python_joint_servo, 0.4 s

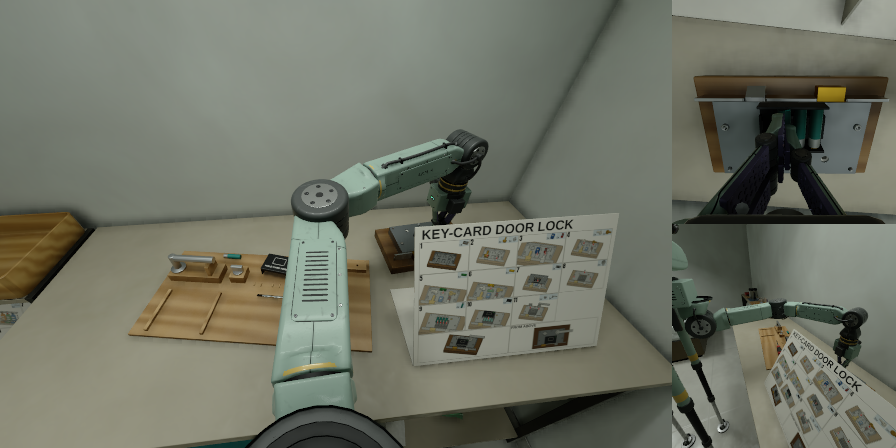R joints -2 95 87 72 -94 -94 105, 743 -344 853, 0 0 -100, -9 100 0, 0. Torso joints 618. Base. Camera 239 -8 1355, 74 -8 -66, -10 -99 0
arm.servo_j([-0.043, 1.659, 1.522, 1.255, -1.638, -1.645, 1.836])
arm.gripper.move(0.000)
torso.move(0.618)
base.move(0.000, 0.000, 0.000)

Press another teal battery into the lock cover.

arm.servo_j([-0.046, 1.664, 1.553, 1.258, -1.652, -1.618, 1.837])
torso.move(0.617)
